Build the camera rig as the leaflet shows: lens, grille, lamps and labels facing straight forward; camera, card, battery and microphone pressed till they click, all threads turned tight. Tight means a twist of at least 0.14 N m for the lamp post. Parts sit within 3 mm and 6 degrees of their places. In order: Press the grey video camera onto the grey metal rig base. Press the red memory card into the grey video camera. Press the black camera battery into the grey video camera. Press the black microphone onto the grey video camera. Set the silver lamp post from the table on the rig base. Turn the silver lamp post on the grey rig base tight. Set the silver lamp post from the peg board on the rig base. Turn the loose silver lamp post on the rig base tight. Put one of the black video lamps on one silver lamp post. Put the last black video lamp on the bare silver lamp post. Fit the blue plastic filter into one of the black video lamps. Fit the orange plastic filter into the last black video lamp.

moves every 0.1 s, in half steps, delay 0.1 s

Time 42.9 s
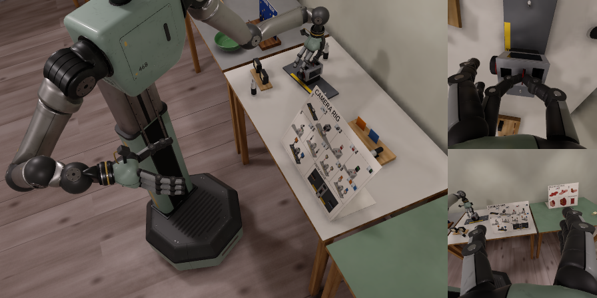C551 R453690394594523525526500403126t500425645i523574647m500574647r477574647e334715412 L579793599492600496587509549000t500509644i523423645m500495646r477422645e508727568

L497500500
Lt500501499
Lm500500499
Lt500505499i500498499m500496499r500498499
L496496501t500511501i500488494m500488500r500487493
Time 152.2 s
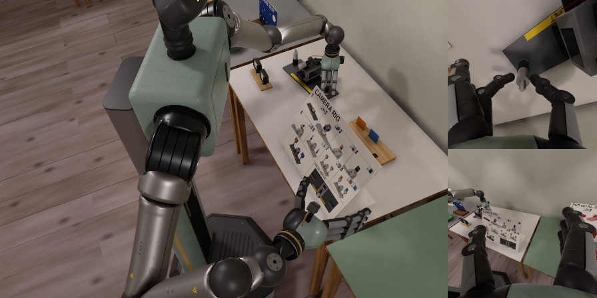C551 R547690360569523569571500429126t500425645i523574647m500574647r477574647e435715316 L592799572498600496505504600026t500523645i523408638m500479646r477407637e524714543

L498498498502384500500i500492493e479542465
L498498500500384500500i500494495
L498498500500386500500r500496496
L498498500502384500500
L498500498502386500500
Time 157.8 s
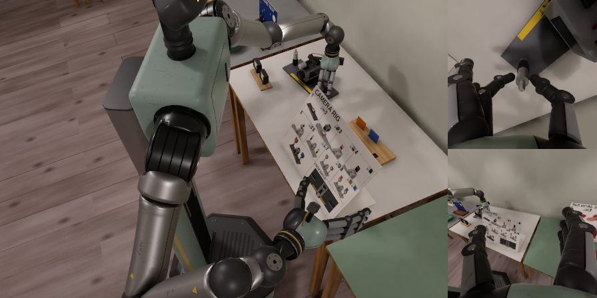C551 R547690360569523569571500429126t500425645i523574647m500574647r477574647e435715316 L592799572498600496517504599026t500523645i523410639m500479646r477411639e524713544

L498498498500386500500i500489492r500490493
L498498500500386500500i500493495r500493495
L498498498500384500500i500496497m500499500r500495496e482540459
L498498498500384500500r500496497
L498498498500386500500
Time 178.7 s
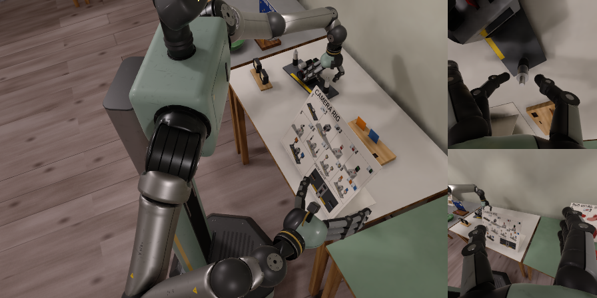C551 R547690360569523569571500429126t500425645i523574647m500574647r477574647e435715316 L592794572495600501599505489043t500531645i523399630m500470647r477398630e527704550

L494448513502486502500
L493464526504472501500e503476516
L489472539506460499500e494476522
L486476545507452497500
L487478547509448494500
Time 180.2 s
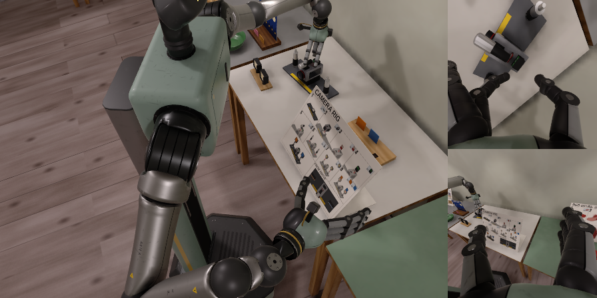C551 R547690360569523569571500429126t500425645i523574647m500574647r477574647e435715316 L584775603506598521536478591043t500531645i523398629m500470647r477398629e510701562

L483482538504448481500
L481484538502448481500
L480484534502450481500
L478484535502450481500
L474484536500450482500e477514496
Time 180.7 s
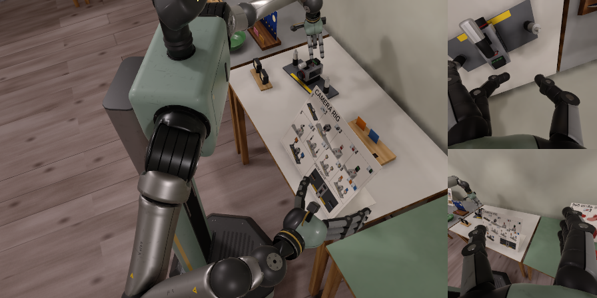C551 R547690360569523569571500429126t500425645i523574647m500574647r477574647e435715316 L579771614512595528484474595043t500531645i523398629m500470647r477398629e502703564

L470484536499448482500e478516494
L466484533499448482500e477516496
L457484529499448484500e473518495
L451486522497450484500
L445490511495448485500
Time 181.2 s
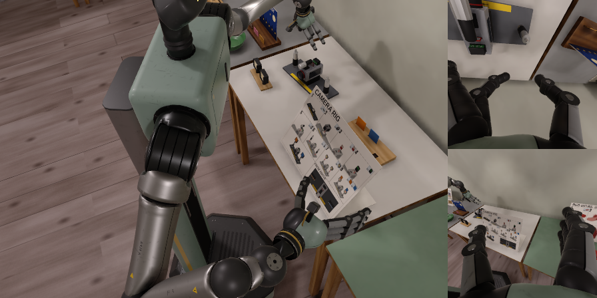C551 R547690360569523569571500429126t500425645i523574647m500574647r477574647e435715316 L570768622513594532441481579043t500531645i523398629m500470647r477398629e496706563

L438496498496448489500
L434502484496446491500
L435504478496446491500e506568438
L433512472494446491500e539592397
L430524467495448495500e541586388
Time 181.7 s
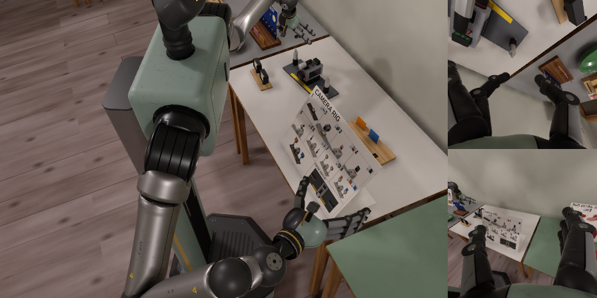C551 R547690360569523569571500429126t500425645i523574647m500574647r477574647e435715316 L553768620508594533409493541043t500531645i523398629m500470647r477398629e491718554

L420536465496448499500e504568404
L415542470500448500500e458550429
L414552486502452500500e419530463
L414562507504456499500e401508495
L425568525506464497500e400488519
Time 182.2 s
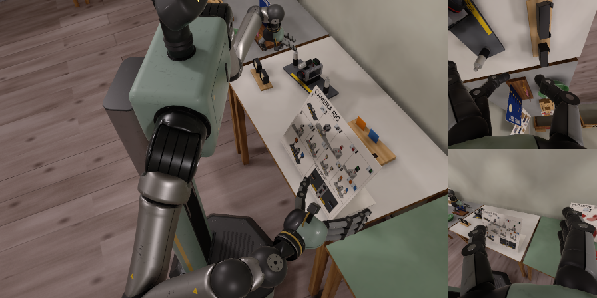C551 R547690359569523569571500429126t500425645i523574647m500574647r477574647e435715316 L529782614494595532401496490043t500531645i523398629m500470647r477398629e481735533

L437570533506470497500e416478529
L457558529503478495500e444478525
L476542521503486495500
L489522508502494498500
L496506501
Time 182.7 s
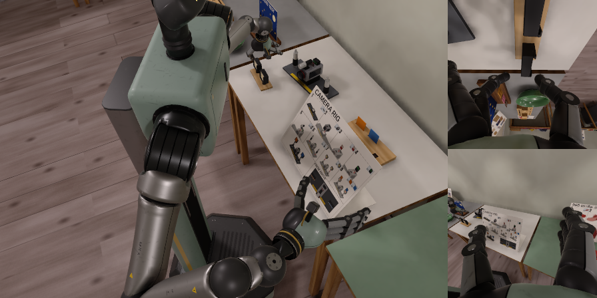C551 R547690360569523569571500429126t500425645i523574647m500574647r477574647e435715316 L518796620490594533404499472043t500531645i523398629m500470647r477398629e468730538

hold
hold
L493516497500500498500t500499500m500502500
L489530496500498498500t500496500m500505500
L491536496t500492498i500502502m500513497r500502502
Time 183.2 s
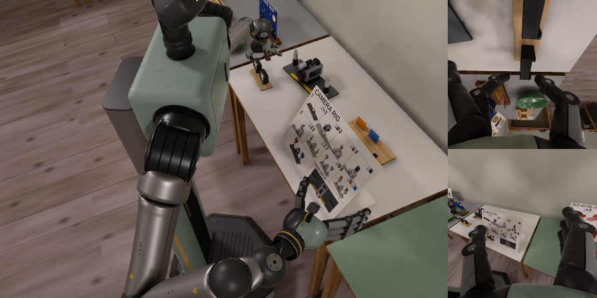C551 R547690360569523569571500429126t500425645i523574647m500574647r477574647e435715316 L518798620490594533404500472042t500531645i523398629m500471647r477398629e467730538

L498530498t500499500i500499500m500501500r500499500
L498516498t500498500m500503500
Lt500500501m500497501
hold
hold
Lt500499500i500499499m500501500r500499499
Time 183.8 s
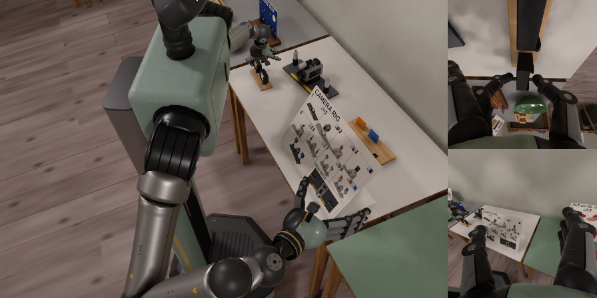C551 R547690360569523569571500429126t500425645i523574647m500574647r477574647e435715316 L517803620490594533404500471033t500527645i523398630m500476646r477398630e465729539

Lt500495500m500505500
Lt500492500m500508500
Lt500489500m500511500
Lm500507500
Lt500492497i500500499m500512496r500500499
Lt500481491i500502502m500528485r500502502
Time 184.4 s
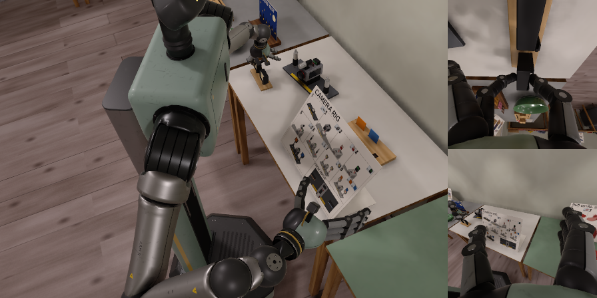C551 R547690360569523569571500429126t500425645i523574647m500574647r477574647e435715316 L517803620490594533404500471016t500518645i523399630m500484647r477399631e465729539

L500500500t500472484i500505504m500542471r500505504
L500498500t500471483i500506505m500543470r500506505
L500488500t500470483i500507505m500544470r500506505
L498476498t500471484i500507505r500506505
L498466498
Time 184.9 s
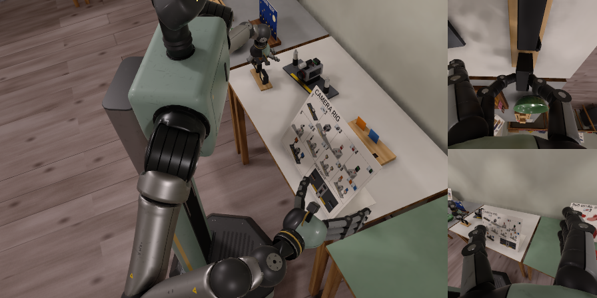C551 R547690360569523569571500429126t500425645i523574647m500574647r477574647e435715316 L517802620491594533404500471013t500516644i523407637m500485646r477407637e465729539

L498462500i500506504
L498464500
L500470500
L500482500
hold
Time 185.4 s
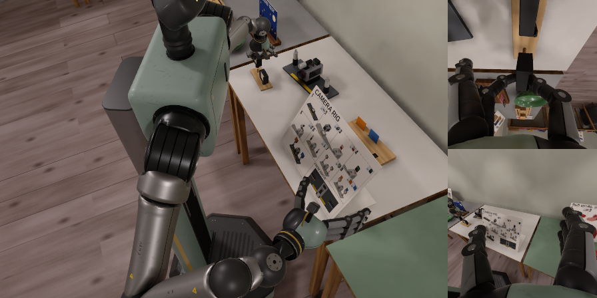C551 R547690360569523569571500429126t500425645i523574647m500574647r477574647e435715316 L517794620491594533404501471012t500516644i523414642m500485646r477412641e467731537

hold
L514484499502498500500
L535470501502496498500
L560460503502494491500
L580454503501492485500
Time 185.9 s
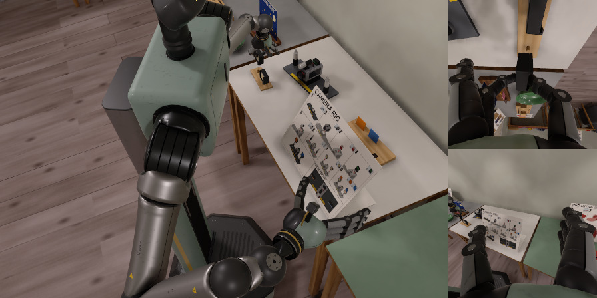C551 R547690360569523569571500429126t500425645i523574647m500574647r477574647e435715316 L522790620491594533405502469012t500516644i523414642m500485646r477412641e473732537

L588452503501490484500
L591452505501488485500
L593456506499486496500
L592456511497484507500
L591458515495484515500
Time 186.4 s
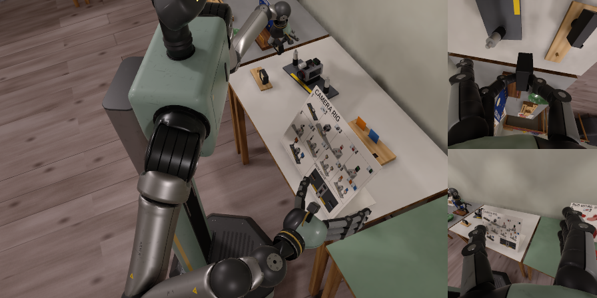C551 R547690360569523569571500429126t500425645i523574647m500574647r477574647e435715316 L547777621496594533409510459012t500516644i523414642m500485646r477412641e493728542

L585464516495486517500
L560484513498492513500
L534500508499496506500
L513502502
hold
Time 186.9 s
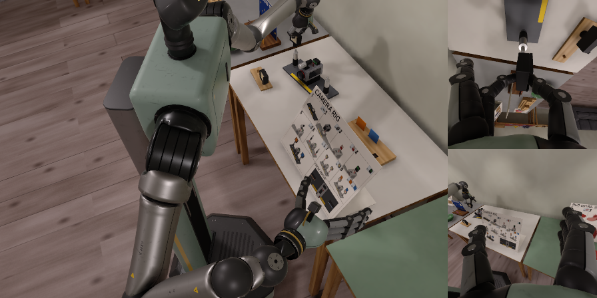C551 R547690360569523569571500429126t500425645i523574647m500574647r477574647e435715316 L564773625482594529413499450012t500516644i523414642m500485646r477412641e508716551

hold
hold
L498508498502500498500
L495516497501500496500
L493516497499502496500
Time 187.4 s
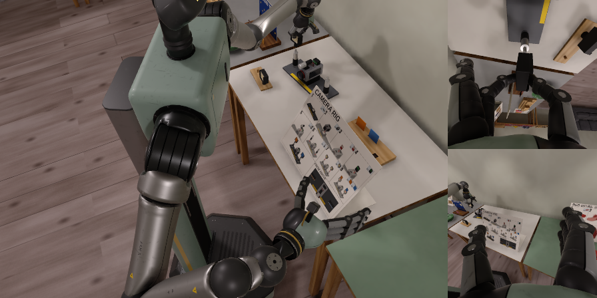C551 R547690360569523569571500429126t500425645i523574647m500574647r477574647e435715316 L564774625483594529413500451012t500516644i523414642m500485646r477412641e507717551

L493512497499502496500
hold
L498500498
hold
hold
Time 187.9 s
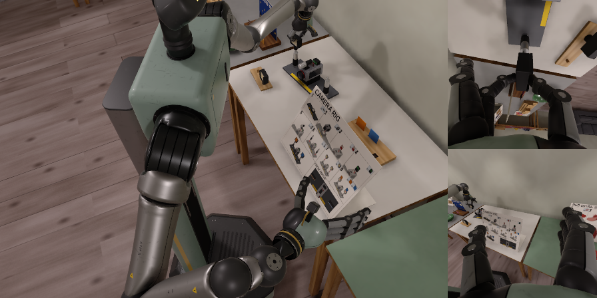C551 R547690360569523569571500429126t500425645i523574647m500574647r477574647e435715316 L564777625486595529413502451012t500516644i523414642m500485646r477412641e506718551

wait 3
L498496498
hold
L498496498
hold
hold
L496498499
L496502499
L498504498500500502500
L498506498
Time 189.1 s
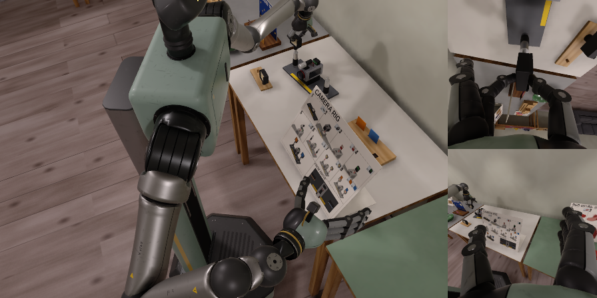C551 R547690360569523569571500429126t500425645i523574647m500574647r477574647e435715316 L563777625485595529413501451012t500516644i523414642m500485646r477412641e506717551

L498508498
L498512498
L498512498
hold
hold
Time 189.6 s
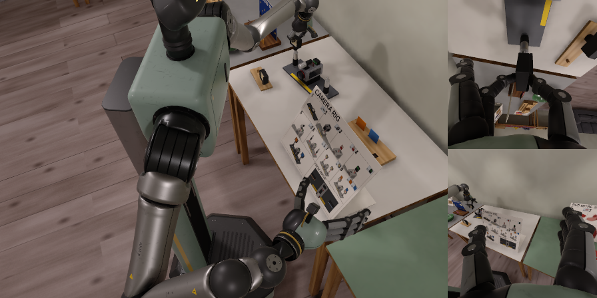C551 R547690359569522569571500429126t500425645i523574647m500574647r477574647e435715316 L563778625485594530413501451012t500515644i523414642m500485646r477412641e506717551

L498514498
hold
hold
L496512499
L496508501
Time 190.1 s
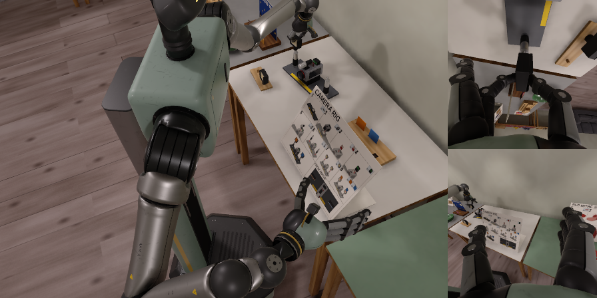C551 R547690359569522569571500429126t500425645i523574647m500574647r477574647e435715316 L563778625485594530413501451012t500515643i523414642m500485646r477412641e506717551

hold
L498506498
hold
hold
hold
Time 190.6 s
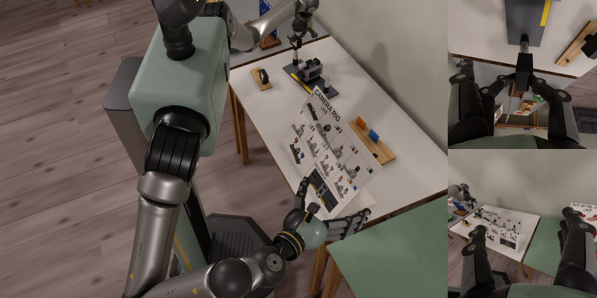C551 R547690359569523569571500429126t500425645i523574647m500574647r477574647e435715316 L563778625485594530413501451012t500515643i523414642m500485646r477412641e506717551

L498500500500500498500
L498494500500502498500
L498494500501504496500
L498494500501502494500
L498496498501502496500
hold
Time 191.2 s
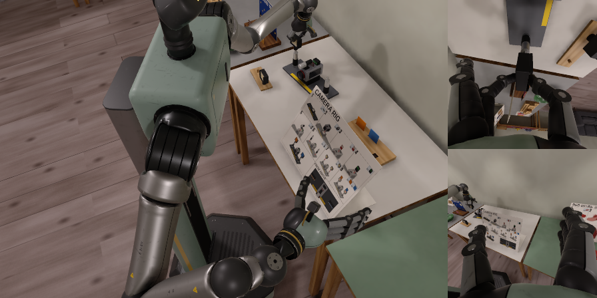C551 R547690360569523569571500429126t500425645i523574647m500574647r477574647e435715316 L564777625488595530412504453012t500515643i523414642m500485646r477412641e504719550

hold
hold
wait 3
L498498500
L500502500
L500506498
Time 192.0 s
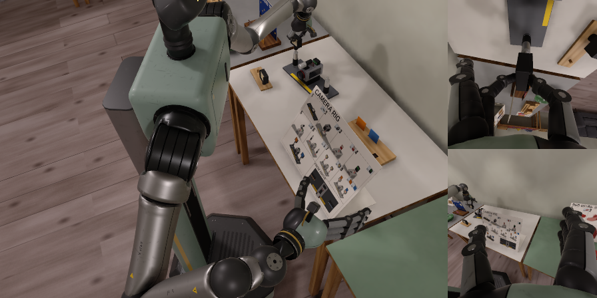C551 R547690360569523569571500429126t500425645i523574647m500574647r477574647e435715316 L564777625489595531412505453012t500515643i523414642m500485646r477412641e504718550

L500508498
L498512498
hold
hold
hold
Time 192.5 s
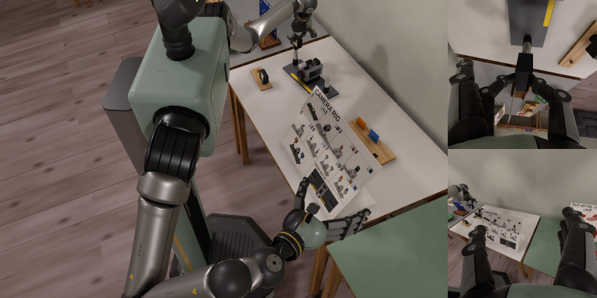C551 R547690359569522569571500429126t500425645i523574647m500574647r477574647e435715316 L564778625489594531412505453012t500515643i523414642m500485646r477412641e504718551

L498512498
hold
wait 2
L496508499
hold
L496506499
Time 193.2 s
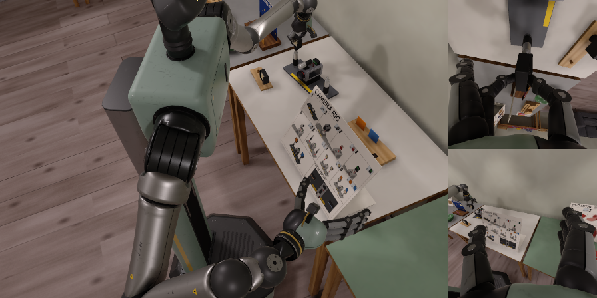C551 R547690359569523569571500429126t500425645i523574647m500574647r477574647e435715316 L564778625489594531412505453012t500515643i523414642m500485646r477412641e504718551

hold
hold
L493500497500502498500
L491494496501502496500
L491492498
hold
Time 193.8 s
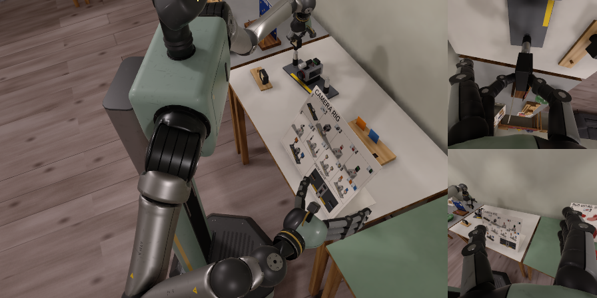C551 R547690360569523569571500429126t500425645i523574647m500574647r477574647e435715316 L563777625491594531411507454012t500515643i523414642m500485646r477412641e503720550

hold
hold
hold
L500500500
L500502502
L498504502
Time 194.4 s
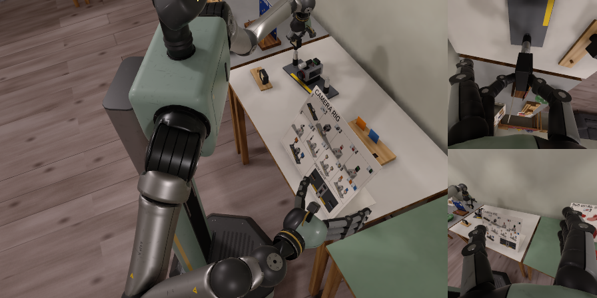C551 R547690360569523569571500429126t500425645i523574647m500574647r477574647e435715316 L563777625491594531411507454012t500515643i523414642m500485646r477412641e502720549

L498508500
L497512496498500500500
L497512496
hold
hold
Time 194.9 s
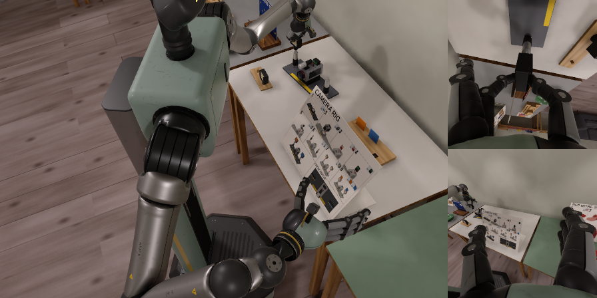C551 R547690359569522569571500429126t500425645i523574647m500574647r477574647e435715316 L563778625491595531412507454012t500515643i523414642m500485646r477412641e503719550

L496514499
hold
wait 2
L496510499
L496508499
hold
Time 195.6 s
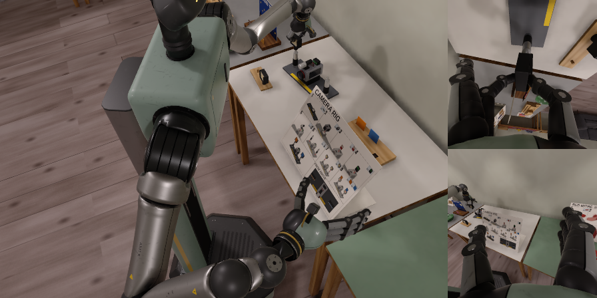C551 R547690359569522569571500429126t500425645i523574647m500574647r477574647e435715316 L563778625491595531411506454012t500515643i523414642m500485646r477412641e503719550

L495506497
L495506497
hold
hold
L497500494500502500500
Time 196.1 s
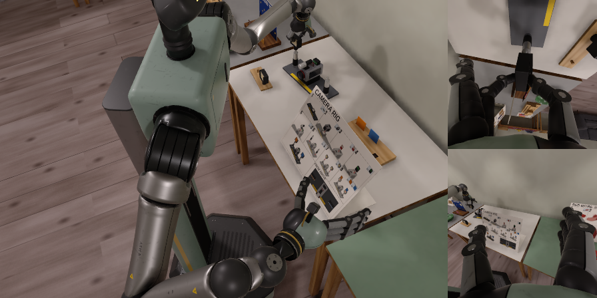C551 R547690359569523569571500429126t500425645i523574647m500574647r477574647e435715316 L563778625491595531411506454012t500515643i523414642m500485646r477412641e503719550

L496494491502502500500
L496494491
hold
hold
hold
hold
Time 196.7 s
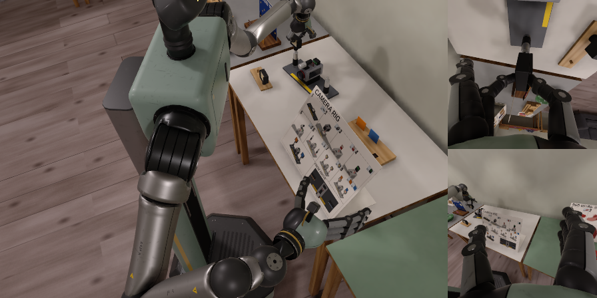C551 R547690360569523569571500429126t500425645i523574647m500574647r477574647e435715316 L563777624491594532411507455012t500515643i523414642m500485646r477412641e502721549

L498498502
hold
L498502502
L498508500
L498510498
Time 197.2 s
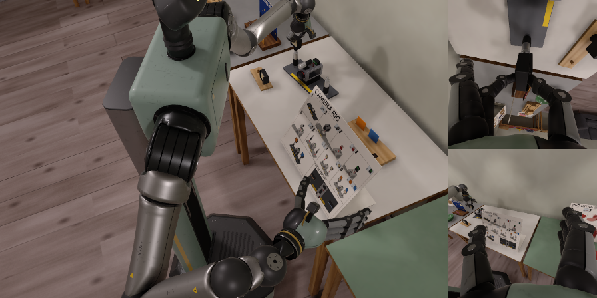C551 R547690360569523569571500429126t500425645i523574647m500574647r477574647e435715316 L563778625491594532411507455012t500515643i523414642m500485646r477412641e502720549

L498510498
L498510498
L498510498
L498510498
L498508498
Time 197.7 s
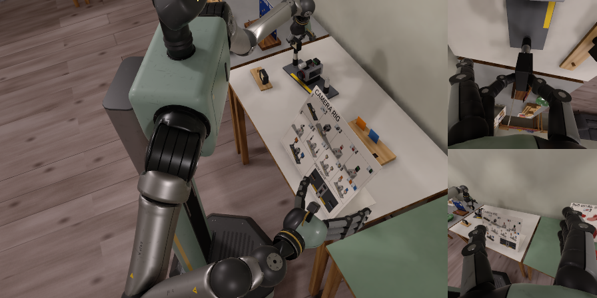C551 R547690360569523569571500429126t500425645i523574647m500574647r477574647e435715316 L563782625491594532411507455012t500515643i523414642m500485646r477412641e502720550

L498508498
L498510498
L498510498
L496508499
L496506501
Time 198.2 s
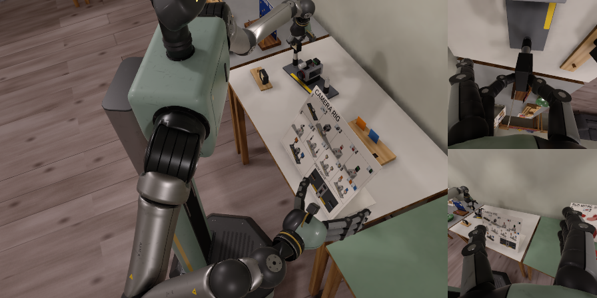C551 R547690359569522569571500429126t500425645i523574647m500574647r477574647e435715316 L563783624491594532411507455012t500515643i523414642m500485646r477412641e502720550

hold
hold
L498506498
hold
hold
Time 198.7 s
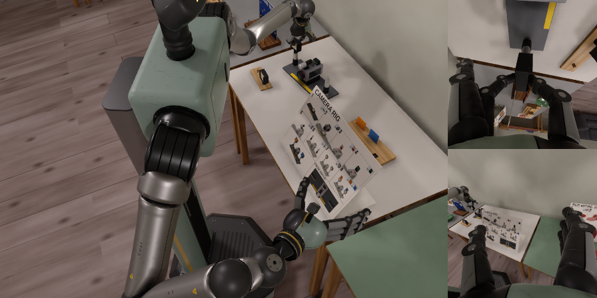C551 R547690359569523569571500429126t500425645i523574647m500574647r477574647e435715316 L563783624491594532411507455012t500515643i523414642m500485646r477412641e502720550

Lt500478489m500535480r500499499
L496504501t500492497m500513495r500499500
Lt500501500m500500501
Lm500501500r500499499
Lt500501500m500501500
Lt500501500m500500499r500501501
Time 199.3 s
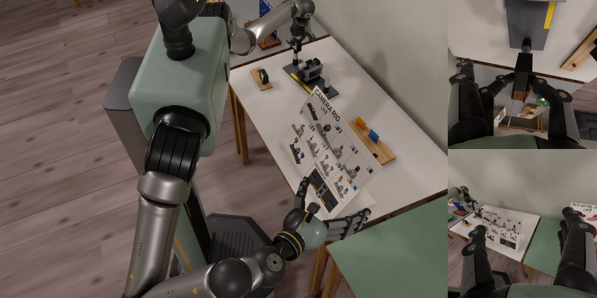C551 R547690360569523569571500429126t500425645i523574647m500574647r477574647e435715316 L563783625491594532411507455017t500517643i523414642m500482647r477413641e502720550

Lt500503500m500498499r500502502
L498498498t500508500i500495496m500493499r500495497
L498486498t500514501i500491494m500488500r500491494
L498470498500498500500t500515501i500490493m500488500r500492495
L493458495499494496500t500514501i500489492m500488500r500495496
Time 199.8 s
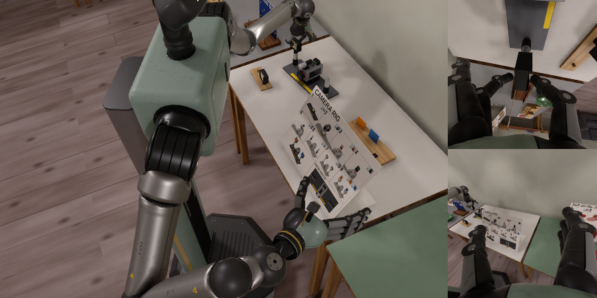C551 R547690360569523569571500429126t500425645i523574647m500574647r477574647e435715316 L563780625491594532411507454038t500528644i523406636m500472646r477407637e502720549

L484454489498488492500t500513501i500494495m500489501r500495496
L465464478499476482500t500513500i500493494m500489500r500492494
L447480470497466474500t500509500m500492500r500493494
L442494462495460473500
L443500460495456473500r500497497
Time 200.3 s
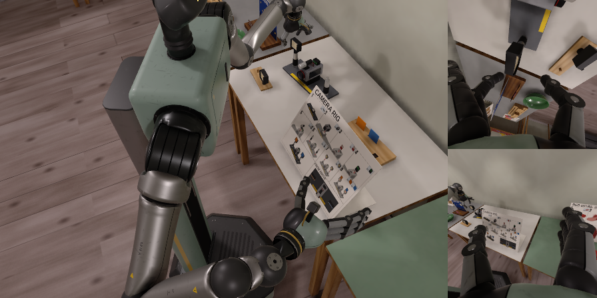C551 R547690360569523569571500429126t500425645i523574647m500574647r477574647e435715316 L554773618501596528428520434066t500543645i523398630m500459646r477400631e497731536

L451508457493454475500
L457514455491454477500
L463520454492454481500
L463524458491452483500
L458532463487450484500
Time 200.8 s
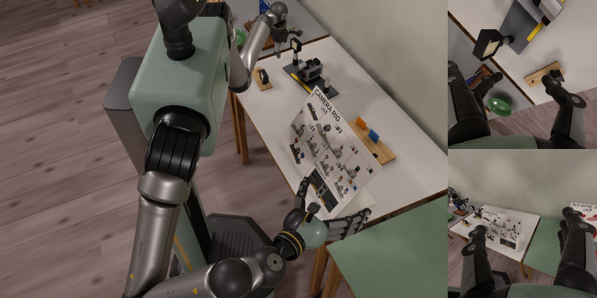C551 R547690359569523569571500429126t500425645i523574647m500574647r477574647e435715316 L543778606510597524468526409068t500544645i523398630m500458646r477400631e494740517

L454534472485452487500
L451538479482454489500
L448540484480454490500
L444544486478456490500
L443546489478458490500
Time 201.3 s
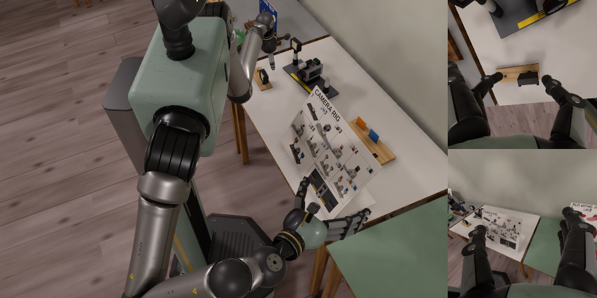C551 R547690359569523569571500429126t500425645i523574647m500574647r477574647e435715316 L530789600513598512513510401068t500544645i523398630m500458646r477400631e496742508

L454540493484468491500
L469530498491480496500
L484518499496490499500
hold
L498500500500500500500
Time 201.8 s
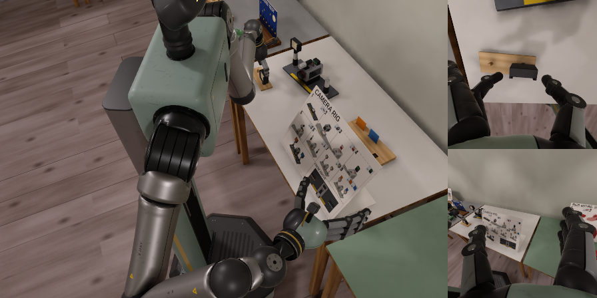C551 R547690359569523569571500429126t500425645i523574647m500574647r477574647e435715316 L523796598516599505531500405068t500544645i523398630m500458646r477400631e498742507

hold
L498500500
L498514498500502500500
L498528498
L500532498
L500528498
L498518500
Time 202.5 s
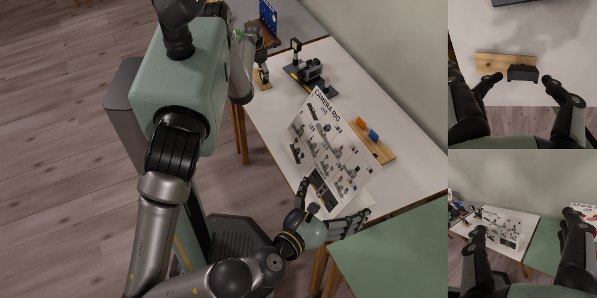C551 R547690359569523569571500429126t500425645i523574647m500574647r477574647e435715316 L523801598516599505530500404068t500544645i523398630m500458646r477400631e496742507

L498506500
hold
hold
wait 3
L498500502
hold
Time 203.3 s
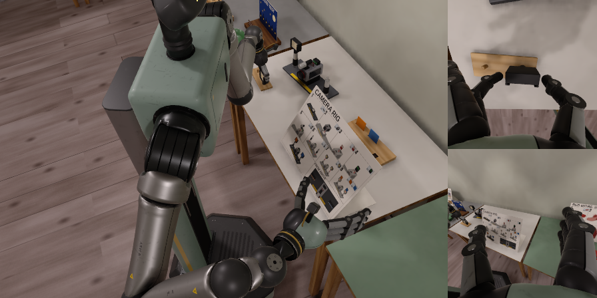C551 R547690359569523569571500429126t500425645i523574647m500574647r477574647e435715316 L523803598516599505530500405068t500544645i523398630m500458646r477400631e496742507

hold
L498500500
hold
Lt500496500m500504500r500498498
Lt500493500m500507500
Lt500490500m500510500
Lt500497500m500505500
Lt500486498i500502502m500520496r500499499
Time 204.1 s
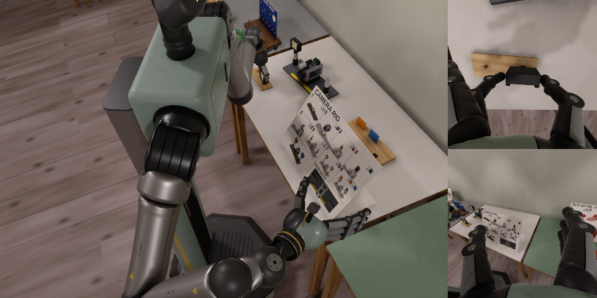C551 R547690359569523569571500429126t500425645i523574647m500574647r477574647e435715316 L523803598516599505530500405055t500538645i523398630m500465646r477401632e496742508

Lt500475493i500505504m500538487r500502501
Lt500465488i500508506m500548478r500504504
Li500507505r500505504
L498492500t500464487i500506505m500549476r500505503
L498482500i500507504r500504503
